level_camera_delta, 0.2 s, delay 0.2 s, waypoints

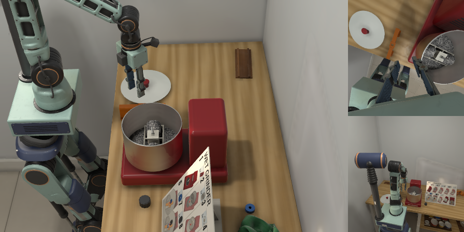R -168 1220 1367, 0 100 0, 62 0 -78, 44. Base. Camera 1453, -2 71 71, 100 3 0

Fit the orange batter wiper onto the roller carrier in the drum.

R502535546500534501500 B500499500
